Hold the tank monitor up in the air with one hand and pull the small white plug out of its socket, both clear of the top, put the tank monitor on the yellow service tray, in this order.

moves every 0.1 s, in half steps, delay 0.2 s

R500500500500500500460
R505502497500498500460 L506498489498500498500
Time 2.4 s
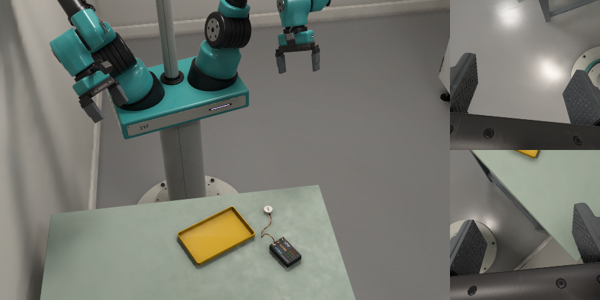C544 R415746546551575457453483414094 L546751591510587451410529533094

R512504491502498502460 L514496468493500497500
R519506484504496501460 L524492443487498495500
R526506478504494501460 L536490422482496492500
R533510472504492501460 L541488407477498491500
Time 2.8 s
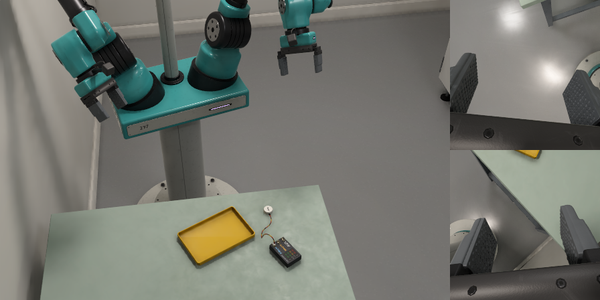C544 R417747544551576459455483412061 L549750584512584447410532531094

R540512469504490501468 L542486401475498489500
R544514466506488501500 L539486395475498489500
R546514465506486501500 L534488394474500491500
R550516465506486501500 L529490391472502494500
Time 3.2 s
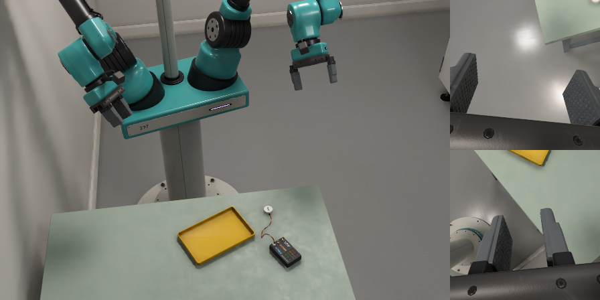C544 R426749537553578466461486409025 L557747563519572434413543523094

R550518467506488499500 L524490392472504494500
R543516470504490499500 L516492406474504495500
R527510482502492500500 L509494439481504498500
R518506488502494500500 L503496458487504499500
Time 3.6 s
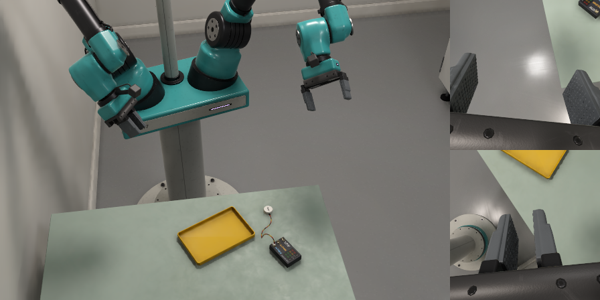C544 R436753530556579474470490405020 L562746541519558421415550515094

R516508488502496500500 L504500462489502498500
R516506490502496498500 L506498462489502498500
R518506488502496498500 L504498462489504498500
R518508488502494500500 L500500461488504501500
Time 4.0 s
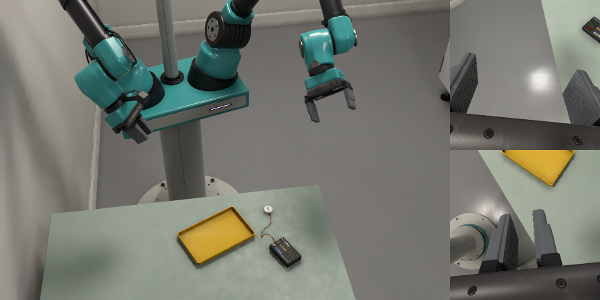C544 R439754528557579477473492404020 L563745532518550416416552513094

R518508488502494500500 L498502462488506503500
R518506488502496500500 L498502462490508502500
R518508490502496498500 L497502460490508500500
R518508490502494498500 L497504460490508500500
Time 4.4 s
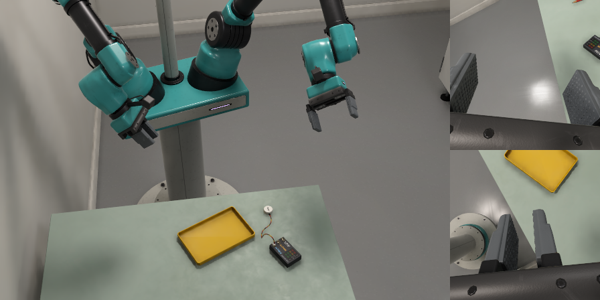C544 R443756525558579481477493403020 L563745524515543411416553511094

R523510485503492497500 L493506450488510503500
R536514478503490497500 L484512426482516504500
R545522472503488497500 L474524408479522507500
R549524471503486495500 L465534407482528510500
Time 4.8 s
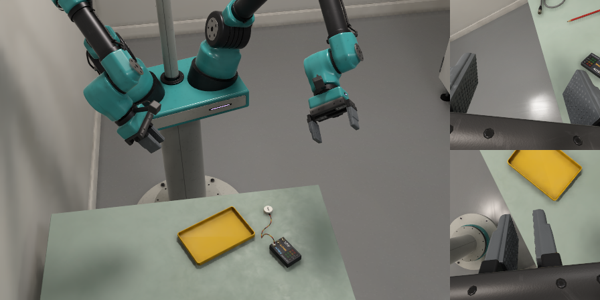C544 R448758522560578485481495402020 L561746514508536407416553513094

R549524471503486493500 L458540419486532511500
R549524471505486493500 L454550430492534512500
R549524473505486493500 L455558442496534511500
R551526470502486491500 L452566449503534512500
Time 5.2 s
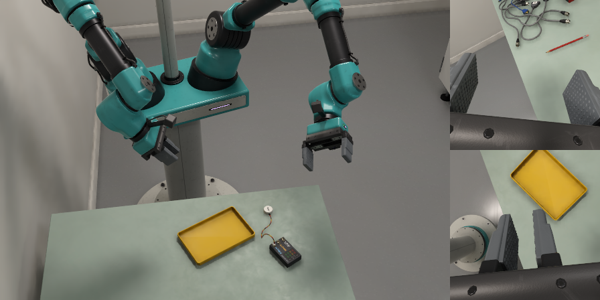C544 R460763515564576495493499400020 L551756494482524405416548528094

R549526473502486491500 L455568463510532510500
R550526475502486491500 L459572472516530509500
R552526474502486491500 L465578479520528508500
R550528475502486489500 L468580484524526507500
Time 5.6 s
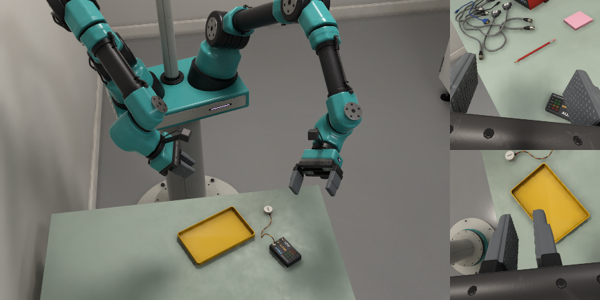C544 R471769509569573503504501400020 L541771485457527414423538551094

R548528475502486489500 L471578490526524505500
R548528477500486490500 L476578495529522502500
R548528477500488490500 L483578498531518499500
R545526480499488488500 L490576502532514497500
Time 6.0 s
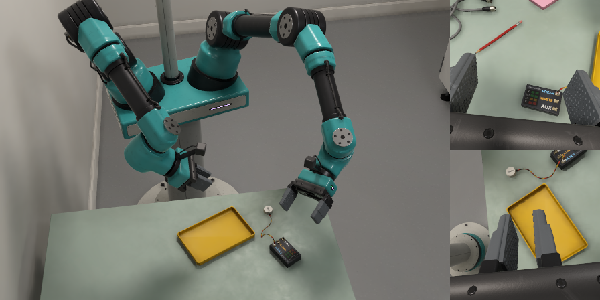C544 R482775503573567512514502401020 L535788483441541431433523571094

R537522484500490490500 L495572505534512495500
R530518485500492492500 L495566505531510493500
R524516489501494494500 L495556505525508494500
R517512492499496496500 L497540505518506496500
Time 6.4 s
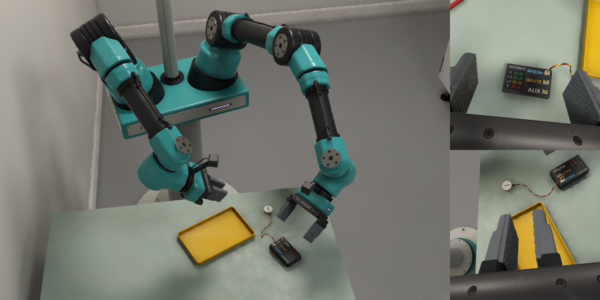C544 R490780499576562518522501403020 L533804484436558449441507581094

R511506495499496496500 L498526502512504497500
L500510500
L500504500502500500500
hold
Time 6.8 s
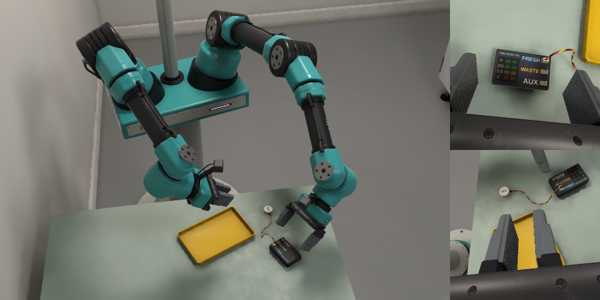C544 R493782498577560520525500403020 L533810484436564457444500583094

hold
L496514499
L493528495
L490542494500498500500
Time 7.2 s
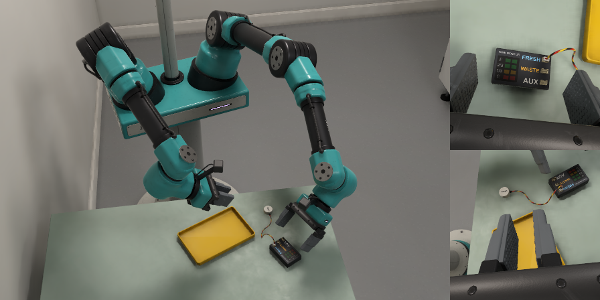C544 R493782498577560520525500403020 L533811484436564457444500583094

L490544494
L491540496
L493528497
L498514498
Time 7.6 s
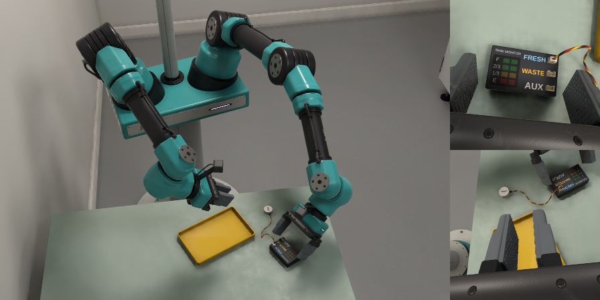C544 R493782498577560520525500403020 L531820483437564456443500582094

hold
hold
L500500500
L500500500500498500460
L500500500500500500460
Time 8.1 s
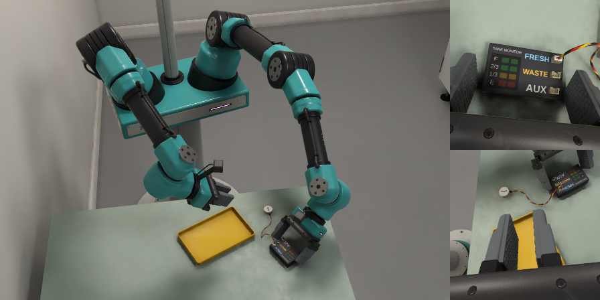C544 R493782498577560520525500403020 L530822483437564456443500582094

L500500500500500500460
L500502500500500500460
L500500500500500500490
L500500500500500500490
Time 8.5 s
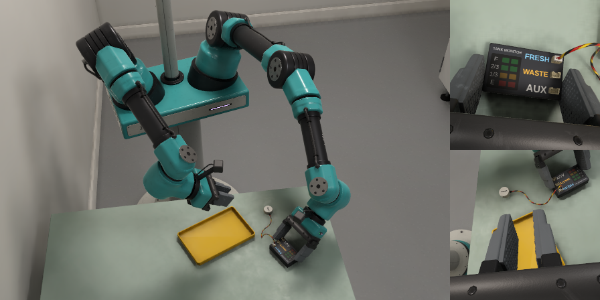C544 R493782498577560520525500403020 L530822483437564456443500582079

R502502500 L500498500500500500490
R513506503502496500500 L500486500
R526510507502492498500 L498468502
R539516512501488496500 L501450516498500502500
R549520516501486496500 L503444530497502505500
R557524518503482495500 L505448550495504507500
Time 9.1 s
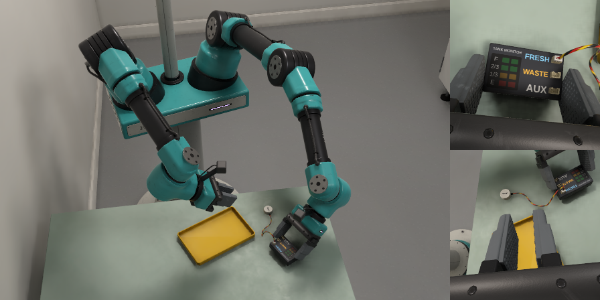C544 R496783499577559523529500404020 L530817484437564456443500582079

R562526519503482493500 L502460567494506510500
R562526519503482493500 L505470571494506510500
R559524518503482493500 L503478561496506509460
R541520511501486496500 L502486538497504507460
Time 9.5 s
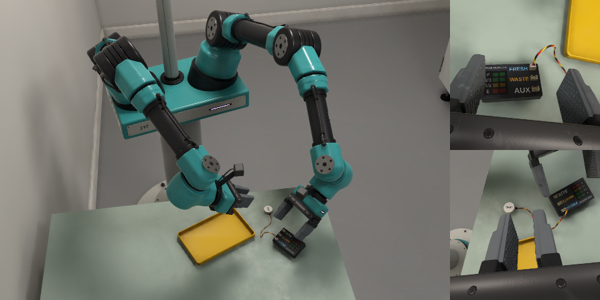C544 R509788503576556534541500409020 L531807495432558455445500583070

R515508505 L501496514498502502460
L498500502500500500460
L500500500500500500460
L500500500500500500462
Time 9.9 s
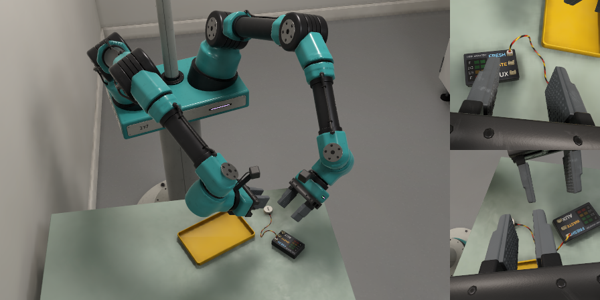C544 R516791505574553541548500412020 L532805502430555455446500584042

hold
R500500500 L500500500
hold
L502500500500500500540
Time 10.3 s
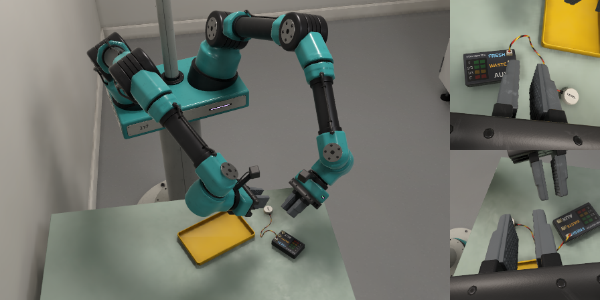C544 R516791505574553541548500412020 L532805502430555455446500584006

R487494497500504502500 L503502493502496498540
R469488490498508502500 L503508487503490497540
R450478484497514505500 L505512478505482495540
R434472480497518507500 L510518471507476492540
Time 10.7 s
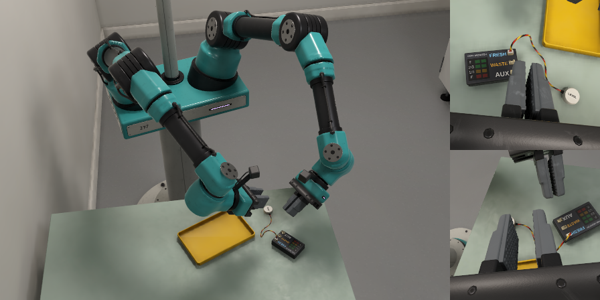C544 R514791505575554539546500411020 L532805501431556454444500583014

R430468479497520507500 L510518469507474492540
R432472480497520507500 L510518471507474492540
R447478483497516507500 L507512476505480493540
R463484488499510504500 L504508483505486495540
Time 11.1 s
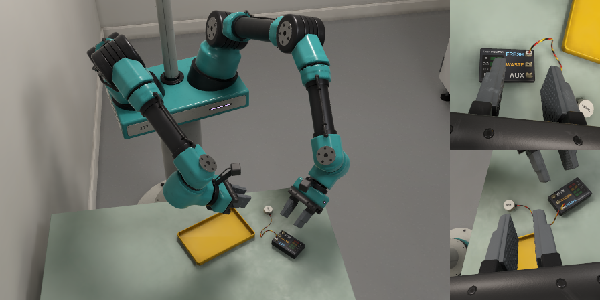C544 R500785500577558527534500406020 L534809495443561446431499572050

R483492496
R493498497500502500500 L502500498
hold
hold
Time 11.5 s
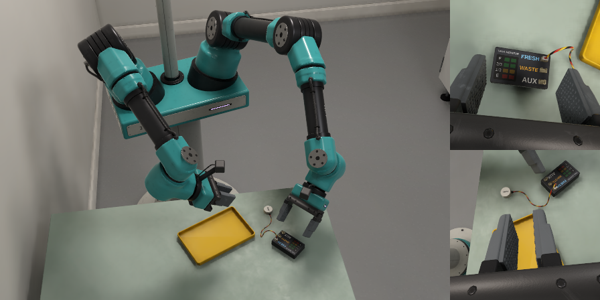C544 R493782498577560522528500404020 L535810492449565443425500566086

L498516498
L495530495
R500500500 L492542492
L492544490
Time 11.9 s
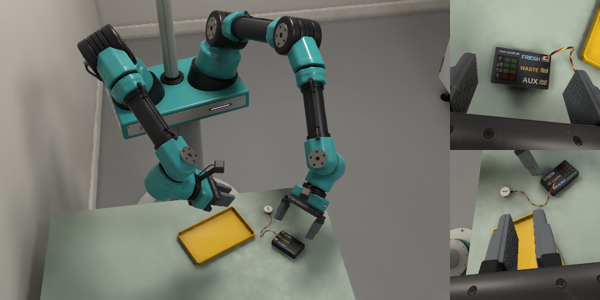C544 R493782498577560522527500404020 L535811492449565443425500566094

L494540491500498500500
L494528493
hold
L498504500
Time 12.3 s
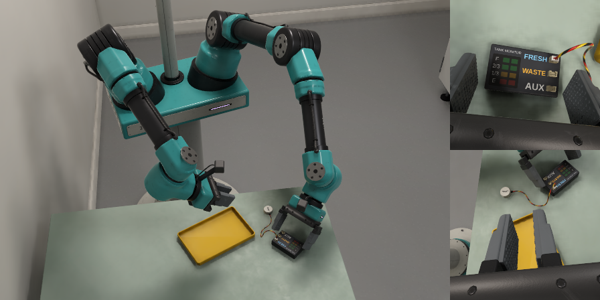C544 R493782498577560522527500404020 L533821490450565443425500566094

hold
hold
L502500500500500500460
L500500500500500500460
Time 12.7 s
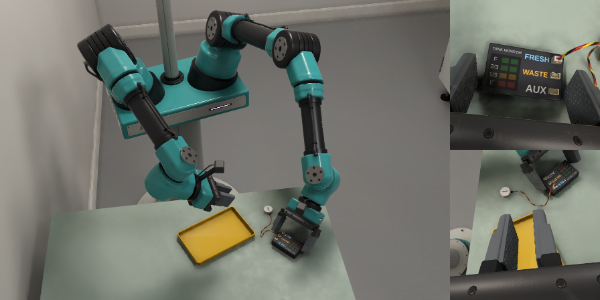C544 R493782498577560522527500404020 L533822490450565443425500566094

L500500500500500500460
L500500500500500500460
R502500502 L500498500500500500490
R511504504500496500500 L500484500500500500490
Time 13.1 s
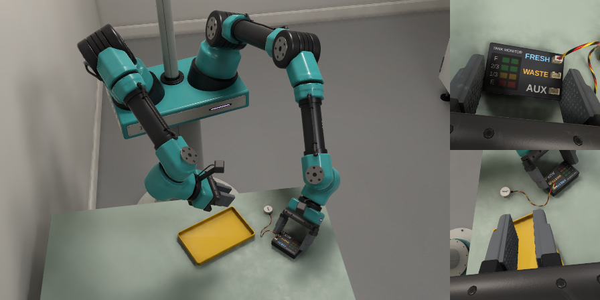C544 R493782498577560522527500404020 L533822490450565443425500566079

R524510509502492498500 L500466502500502500490
R540518514501488496500 L499450513498506502500
R551522518501484496500 L497442525495512505500
R557522518503482495500 L498448539493518506500
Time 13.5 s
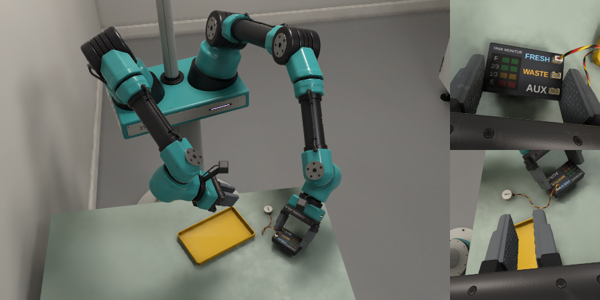C544 R498784500577559526532500405020 L532816491448564443426499567079

R558524520503482495500 L499462549493524508500
R560526520503482493500 L499472549494524510500
R560526520503482493500 L498476546494522510500
R553524517503484495500 L497484533495516507500
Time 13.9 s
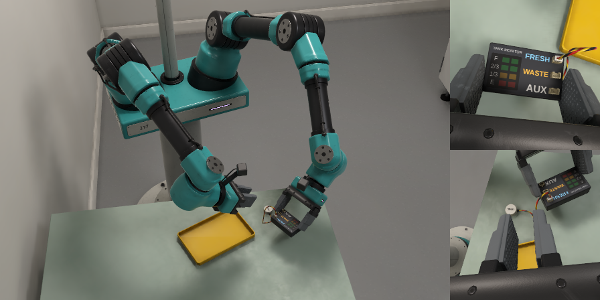C544 R509788504575556536543500410020 L532807499439559448435500576079

R547518516501486496500 L498490521497512505500
R536514513501490496500 L500496510
R522510507502492498500
R511506504
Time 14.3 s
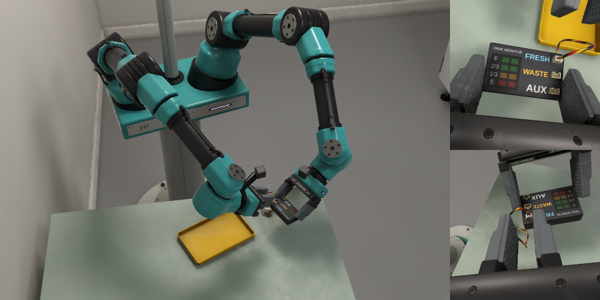C544 R521793507572552546554500416020 L532804505431555453444500583079

hold
hold
hold
R507502505
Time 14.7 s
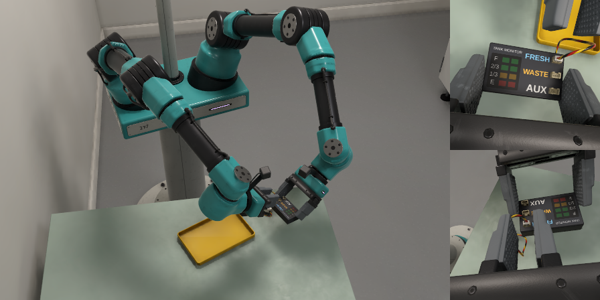C544 R522794508571552548556500417020 L532804505431555453444500583079

R512506510
R517510513
R517510513
R517508513
R512506510500502500500
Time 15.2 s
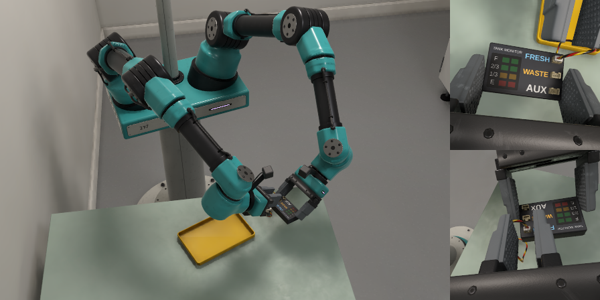C544 R525796510571552548556500417020 L532804505431555453444500583079

R507504505
R502500502
hold
hold
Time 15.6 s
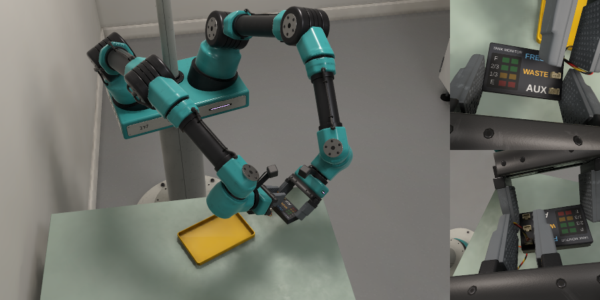C544 R527797512571552547555500417020 L532804505431555453444500583079

R500500500500500500480
hold
hold
hold
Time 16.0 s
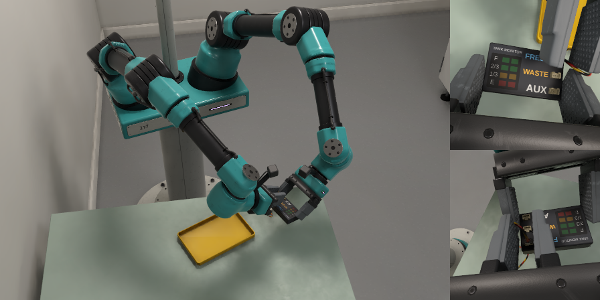C544 R528797512571552547555500417009 L532804505431555453444500583079

hold
hold
hold
hold
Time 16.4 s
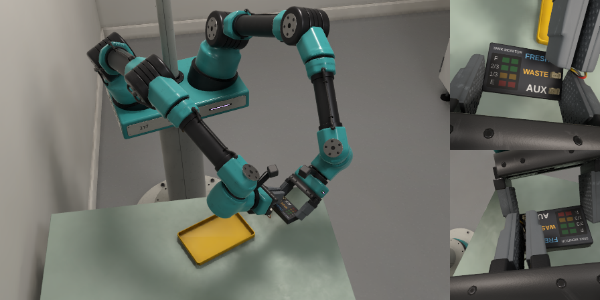C544 R528797512571552547555500417007 L532804505431555453444500583079

hold
R500494500
R502488500
R502482502 L500500500
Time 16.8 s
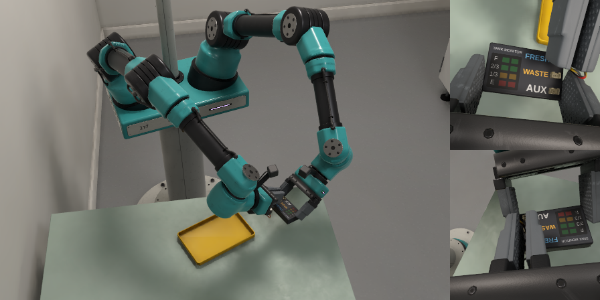C544 R527796512571552547555500417007 L532804505430555453444499583079

R500482500
R493484495
R486484491
R481488488
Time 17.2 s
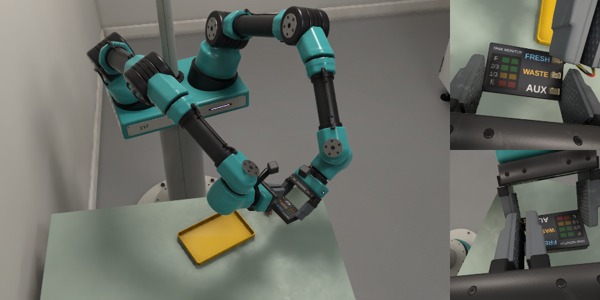C544 R527793511571552547555500417007 L532804505431555453444500583079

R481494486
R488498490
hold
hold
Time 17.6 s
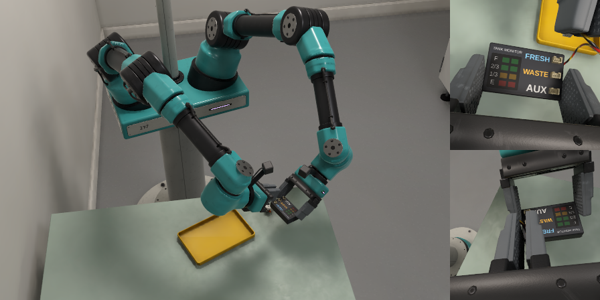C544 R524791509571552547555500417007 L532804505431555453444500583079

hold
hold
R490506482500502502500
R479516462500504502500
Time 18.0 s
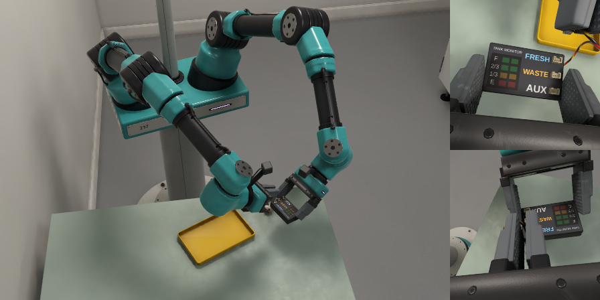C544 R524791509571552547555500417007 L532804505431555453444500583079

R478536447498508502500
R488554445498512502500
R505570458498514502500
R521580475497512503500
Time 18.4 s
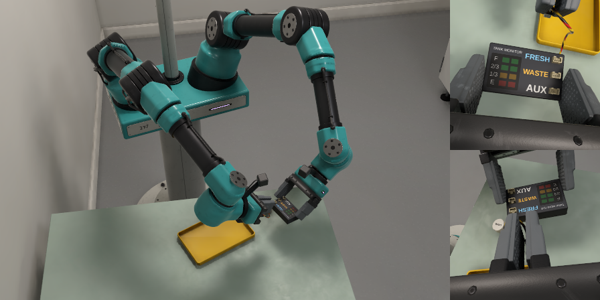C544 R520798499573553543551501414007 L532804505431555453444500583079

R529584483497512503500
R528580486498512502500
R522562489498508500500
R515540493498506500500
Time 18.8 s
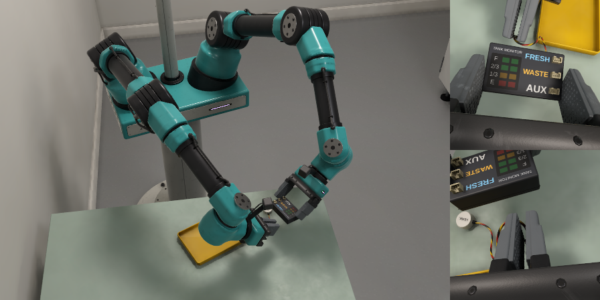C544 R525815494575555536543501410007 L532804505431555453444500583079

R508522498
hold
hold
R500500500
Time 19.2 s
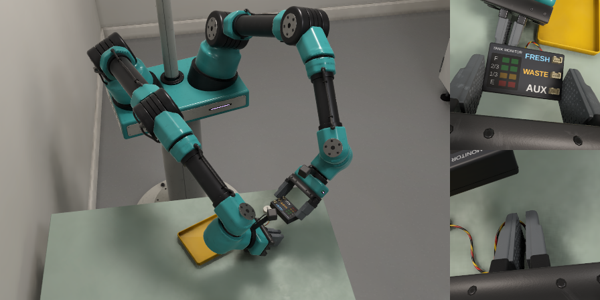C544 R527821493576556534540500409007 L532804505431555453444500583079

hold
hold
hold
R500500500500500500523
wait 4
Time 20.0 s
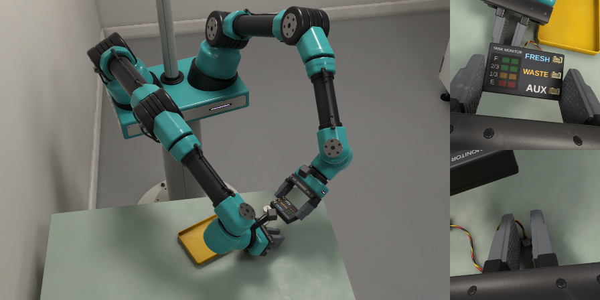C544 R527821493576556534540500409025 L532804505431555453444500583079

hold
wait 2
R496480499
R491458496
R482434492
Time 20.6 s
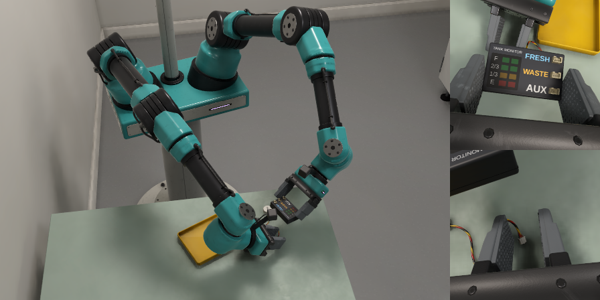C544 R527820493576556534540500409030 L532804505431555453444500583079

R470422492500502500500 L498500498
R448416495500510502500 L488500490500494500500
R428432499501516504500 L475500481502488500500
R413452505500522502500 L460500474504482499500
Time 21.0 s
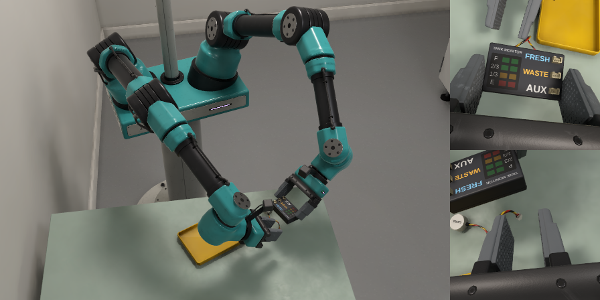C544 R522805492576556532539500408030 L532804505431555453444500583079

R402470511500528502500 L450502466504474499500
R396480512501530504500 L440502462506470499500
R397482514501528506500 L437502463506468499500
R394484513501530506500 L433502466506464499500
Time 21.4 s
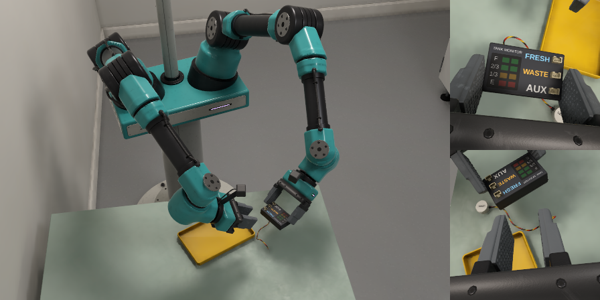C544 R502796494580557518521501402030 L522804499439557444431498573079

R396484512499530504500 L438502471506464499500
R397484514499528504500 L440502478506464501500
R393482515501530504500 L441504484504464501500
R394484513501530504500 L447504491504464499500
